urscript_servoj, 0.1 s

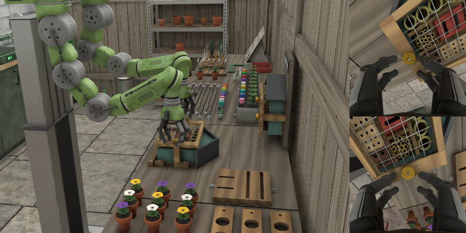R joints -8 7 18 93 106 163 134, 488 -139 132, 0 0 -100, 95 -33 0, 45, tips 19 -30 147, 18 31 147, -18 29 146, -18 -29 146. L joints -9 -23 80 45 136 126 -158, 478 131 133, 0 0 -100, -54 -84 0, 44, tips 19 30 146, 18 -30 146, -18 -29 147, -18 29 146. Torso joints 842. Base. Camera 788 -1544 771, -19 92 -35, 98 19 -3
servoj([-0.1467, 0.1230, 0.3075, 1.6295, 1.8578, 2.8448, 2.3386]) # right
rq_move(164) # right
set_thumb([0.019, -0.030, 0.147]) # right
set_index([0.018, 0.031, 0.147]) # right
set_middle([-0.018, 0.029, 0.146]) # right
set_ring([-0.018, -0.029, 0.146]) # right
servoj([-0.1632, -0.4052, 1.3950, 0.7774, 2.3676, 2.1991, -2.7536]) # left
rq_move(166) # left
set_thumb([0.019, 0.030, 0.146]) # left
set_index([0.018, -0.030, 0.146]) # left
set_middle([-0.018, -0.029, 0.147]) # left
set_ring([-0.018, 0.029, 0.146]) # left
set_torso([0.842])
set_base([0.000, 0.000, 0.0000])

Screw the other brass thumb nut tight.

servoj([-0.1445, -0.0189, 0.6332, 1.4621, 1.8253, 2.8860, 2.2999]) # right
rq_move(166) # right
set_index([0.018, 0.031, 0.146]) # right
set_middle([-0.018, 0.030, 0.146]) # right
servoj([-0.1623, -0.4262, 1.4614, 0.7696, 2.3269, 2.2640, -2.7954]) # left
rq_move(167) # left
set_index([0.018, -0.031, 0.146]) # left
set_middle([-0.018, -0.030, 0.146]) # left
set_base([0.000, 0.000, 0.0001])
